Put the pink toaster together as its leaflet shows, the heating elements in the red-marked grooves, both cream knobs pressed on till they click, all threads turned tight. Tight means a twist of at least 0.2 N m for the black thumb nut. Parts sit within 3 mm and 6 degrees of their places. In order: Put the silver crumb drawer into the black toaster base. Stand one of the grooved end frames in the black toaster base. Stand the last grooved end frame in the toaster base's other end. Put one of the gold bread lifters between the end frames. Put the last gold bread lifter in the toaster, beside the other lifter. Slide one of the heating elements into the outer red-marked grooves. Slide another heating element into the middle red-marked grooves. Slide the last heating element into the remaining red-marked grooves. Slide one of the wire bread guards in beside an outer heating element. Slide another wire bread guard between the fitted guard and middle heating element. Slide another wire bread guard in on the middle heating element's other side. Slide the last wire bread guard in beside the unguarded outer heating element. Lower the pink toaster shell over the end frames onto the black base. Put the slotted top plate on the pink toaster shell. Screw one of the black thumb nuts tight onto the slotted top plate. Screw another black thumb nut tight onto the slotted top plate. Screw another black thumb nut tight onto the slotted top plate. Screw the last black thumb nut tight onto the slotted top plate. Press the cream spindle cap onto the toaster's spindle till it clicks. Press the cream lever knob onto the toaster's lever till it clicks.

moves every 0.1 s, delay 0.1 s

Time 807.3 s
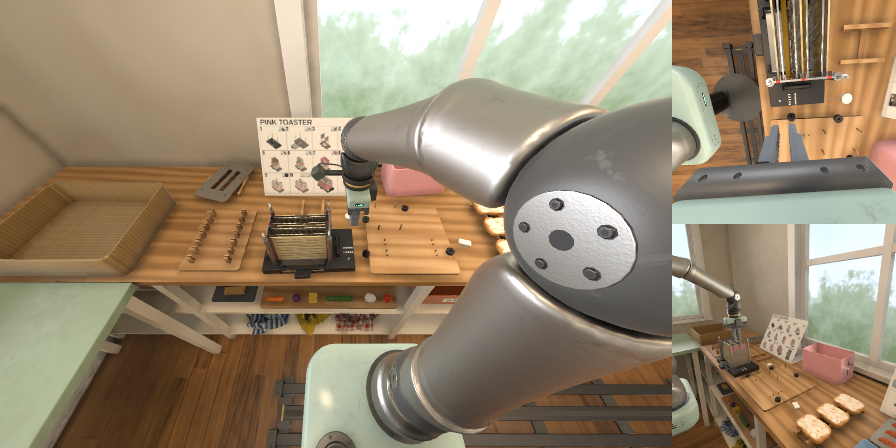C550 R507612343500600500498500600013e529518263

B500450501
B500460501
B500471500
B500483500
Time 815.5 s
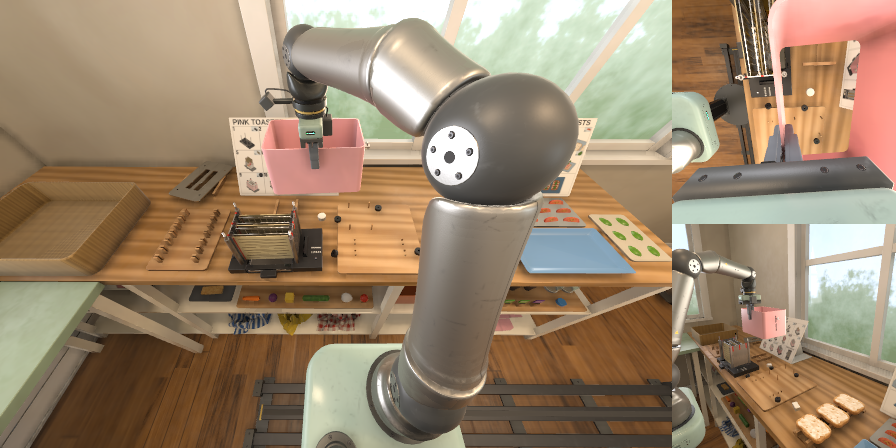C550 R477585362501600499497501600003e524523286

R454500462
R453501462501501500500
R454501463
R457502465
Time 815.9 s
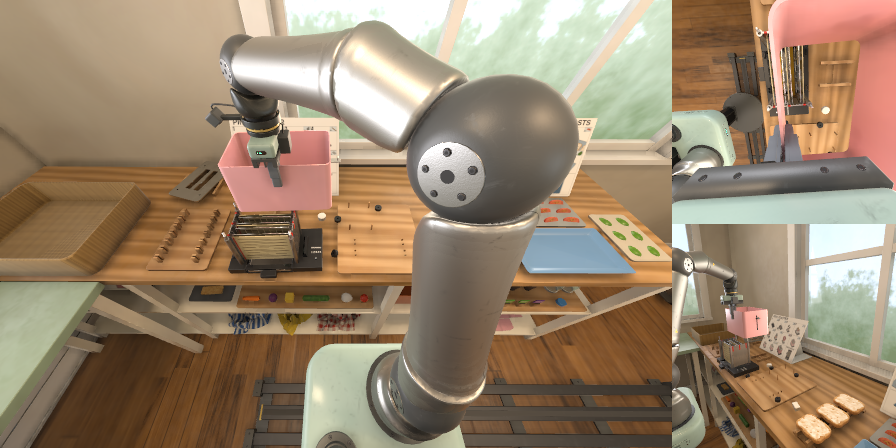C550 R457585346501600499498501600003e519522282

R461502468500500501500
R470507476
R480511484
R490512492
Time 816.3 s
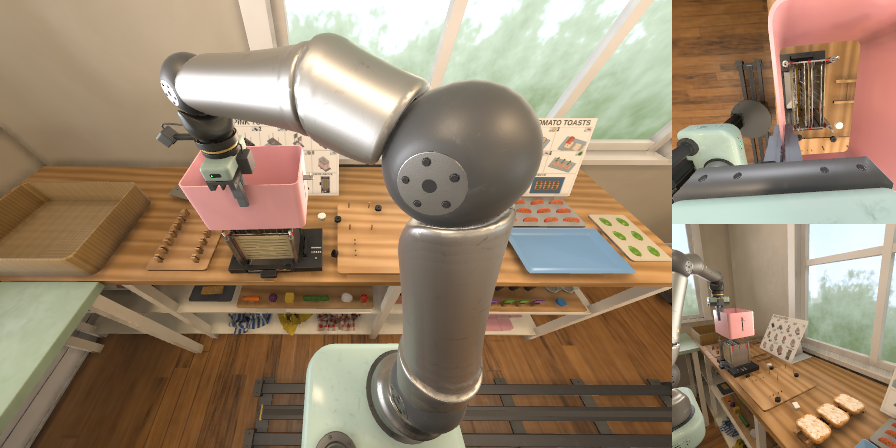C550 R443589335501600498498502600003e515523282

R496509497
R500505500
hold
R500498500502500500500
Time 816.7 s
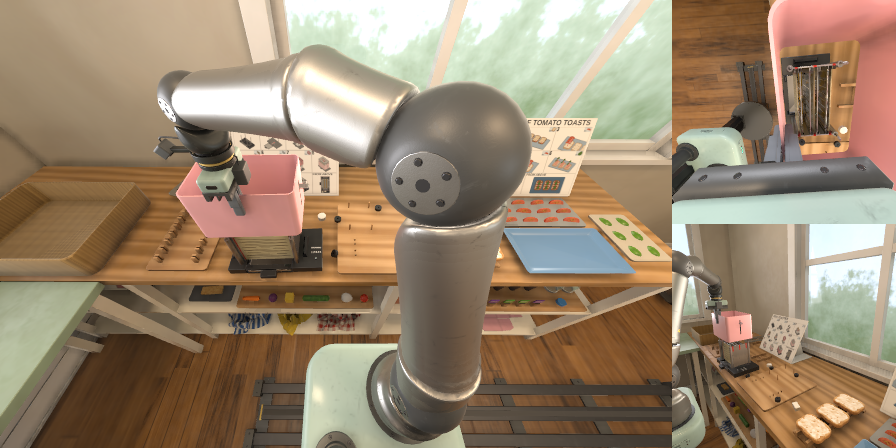C550 R442592334500600498498502600003e515523283

hold
R500500500502500500500
R501505501
R502511500503500500500
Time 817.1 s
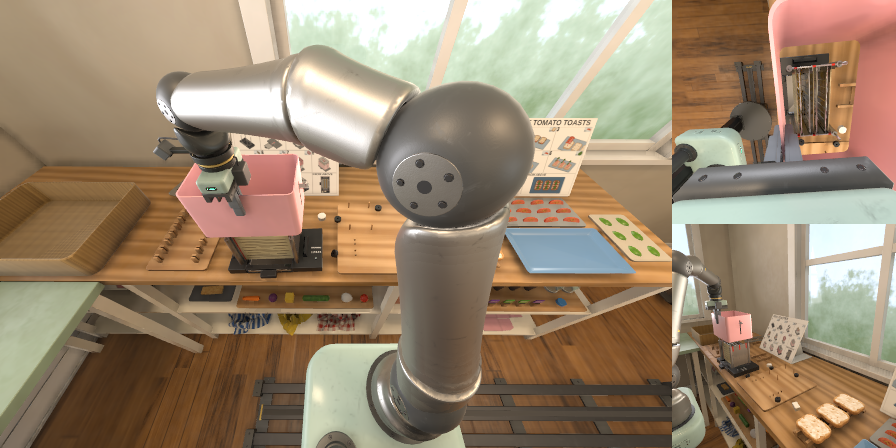C550 R442593334500600500498500600003e515523282

R502524500
R500535500
R500543501
R501546500
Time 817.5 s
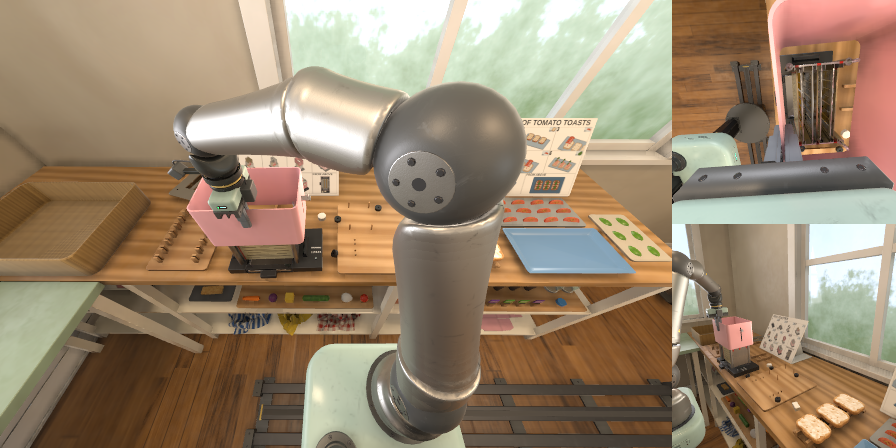C550 R442608334501600501498499600003e514524284

R501544500
R500542500
R500533500
R500525500
